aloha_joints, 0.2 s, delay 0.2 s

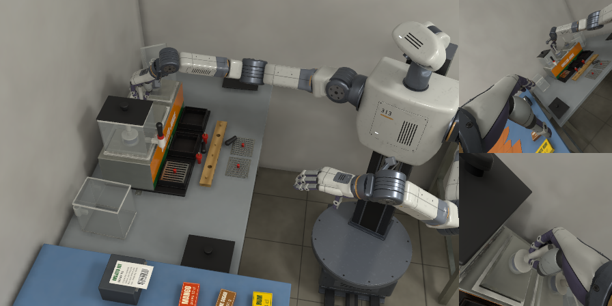R joints 4 77 30 53 38 -70 23, 343 -900 263, -3 -12 -99, 36 -93 10, 8, tips 14 35 124, 24 58 125, 6 58 125, -10 43 56, -22 42 51. L joints 84 7 -42 69 97 -82 -31, 572 -86 459, 0 -36 -93, 0 93 -36, 96, tips 15 12 123, 21 -106 124, 4 -106 125, -13 -107 122, -28 -104 102. Torso joints 621. Base. Camera 1433 153 1527, -59 -35 -73, -52 85 1
[1.471, 0.129, -0.733, 1.202, 1.687, -1.425, -0.532, 1.00, 0.015, 0.012, 0.123, 0.021, -0.106, 0.124, 0.004, -0.106, 0.125, -0.013, -0.107, 0.122, -0.028, -0.104, 0.102, 0.072, 1.346, 0.526, 0.930, 0.660, -1.223, 0.402, 0.09, 0.014, 0.035, 0.124, 0.024, 0.058, 0.125, 0.006, 0.058, 0.125, -0.010, 0.043, 0.056, -0.022, 0.042, 0.051, 0.621, 0.000, 0.000, 0.000]

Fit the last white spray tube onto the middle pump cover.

[1.477, 0.120, -0.736, 1.187, 1.685, -1.424, -0.536, 1.00, 0.015, 0.012, 0.123, 0.021, -0.106, 0.124, 0.004, -0.106, 0.125, -0.013, -0.107, 0.122, -0.028, -0.104, 0.102, 0.085, 1.327, 0.486, 0.903, 0.666, -1.191, 0.404, 0.00, 0.017, 0.053, 0.117, 0.022, 0.049, 0.122, 0.006, 0.050, 0.121, -0.010, 0.043, 0.056, -0.021, 0.042, 0.051, 0.620, 0.000, 0.000, 0.000]
